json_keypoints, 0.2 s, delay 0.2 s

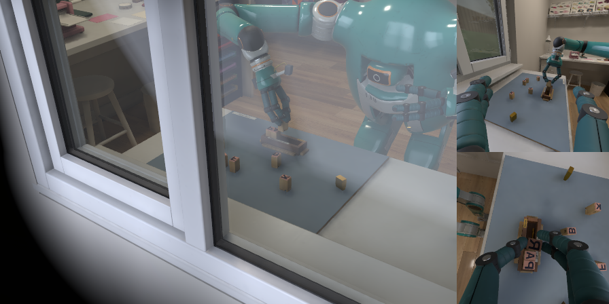R 482 -151 861, 7 50 -86, 98 14 16, 17, tips 0 -17 146, 12 14 146, -12 19 147. L 481 168 989, 33 -94 -7, -95 -33 -2, 126, tips 0 75 145, 12 -74 147, -12 -74 147. Camera 1596 551 1521, -67 -55 -50, -61 79 -5
{"right": {"points": [473.8, -211.9, 963.9, 464.3, -154.0, 857.6, 500.0, -148.8, 863.6], "thumb": [0.0, -16.9, 145.7], "index": [11.5, 14.4, 145.8], "middle": [-11.5, 19.2, 147.1]}, "left": {"points": [441.7, 280.7, 997.6, 411.7, 143.8, 987.6, 549.8, 191.3, 990.6], "thumb": [0.0, 75.2, 145.4], "index": [11.5, -74.1, 146.5], "middle": [-11.5, -74.1, 146.5]}}

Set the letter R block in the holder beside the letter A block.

{"right": {"points": [479.5, -208.4, 942.6, 464.6, -151.6, 836.5, 497.4, -143.0, 842.1], "thumb": [0.0, -15.1, 145.0], "index": [11.5, 15.9, 146.5], "middle": [-11.5, 16.2, 146.1]}}
